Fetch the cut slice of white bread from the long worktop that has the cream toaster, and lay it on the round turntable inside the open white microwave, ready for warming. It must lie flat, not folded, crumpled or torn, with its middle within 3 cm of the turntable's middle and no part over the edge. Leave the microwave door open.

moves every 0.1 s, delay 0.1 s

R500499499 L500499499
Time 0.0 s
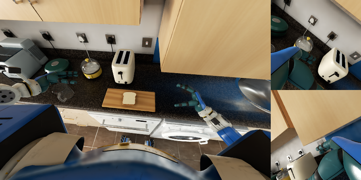C554 R559607319407516532524465590096t515488623i521606624m504606625e614592204 L423582332587536532544466417096t515512623i521394624m504394625e382594221 E507555

B498503500
B491510500
B483521500
B474531500
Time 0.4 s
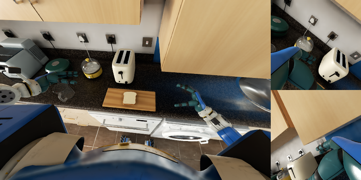C554 R558608318406516532525465591096t515488623i521606624m504606625e613592203 L422582332587537532545466417096t515512623i521394624m504394625e381594221 E507555

B468540500
B462546500
B460549500
B459549501
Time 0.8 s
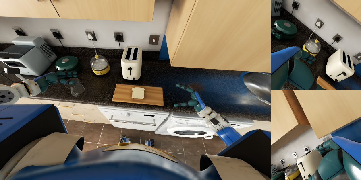C554 R557607318406516531524465590096t515488623i521606624m504606625e616592206 L421582332587536532545466417096t515512623i521394624m504394625e384594223 E507555

B461546501
B463543500
B469537500
B477528500
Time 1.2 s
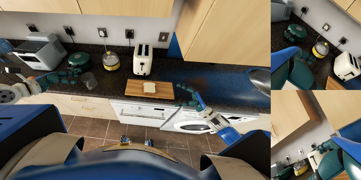C554 R559607319407517532524465590096t515488623i521606624m504606625e618592206 L423583332588536532544466417096t515512623i521394624m504394625e386594223 E507555

B485519500
B493508500
hold
hold
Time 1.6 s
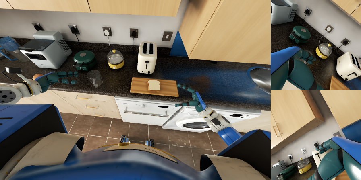C554 R560606318407517532524465590096t515488623i521606624m504606625e617592204 L424583332588536532544466417096t515512623i521394624m504394625e385594222 E507555

hold
hold
hold
hold
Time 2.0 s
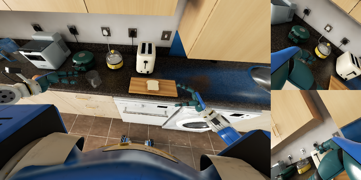C554 R559607318407516532525465590096t515488623i521606624m504606625e613592204 L422582332587537532545467417096t515512623i521394624m504394625e381594221 E507555

hold
hold
hold
hold
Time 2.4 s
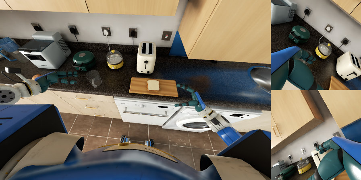C554 R559607318407516532524465590096t515488623i521606624m504606625e614592204 L423582332588536532544466417096t515512623i521394624m504394625e383594221 E507555

R498499502501502497500
R494499505502504493500
R490498508503505489500
R487498511504507486500
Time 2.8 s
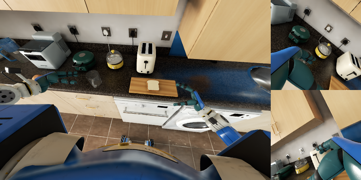C554 R557607320409522535525462589096t515488623i521606624m504606625e614593204 L422582332587536532544466417096t515512623i521394624m504394625e382594221 E507555

R486498513505508484500
R486498513505509483500
R486498513505509482500
R485499513505509482500
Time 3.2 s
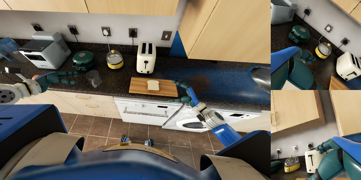C554 R552607326421539547525451583096t515488623i521606624m504606625e614594207 L423582332587536532544466417096t515512623i521394624m504394625e382594221 E507555

R485499513505508483500
R485499513505508483500
R484499514505509483500
R484499513505509483500
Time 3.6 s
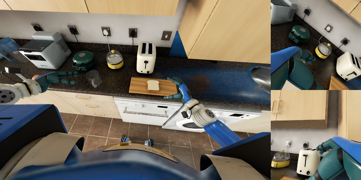C554 R547608333439553559521439577096t515488623i521606624m504606625e615596215 L423582332587536532544466417096t515512623i521394624m504394625e382594221 E507555

R484499513505509483500e498508529
R485499513505508483500e495510530
R485499514505508483500e490514530
R485501514505509483500e485517529
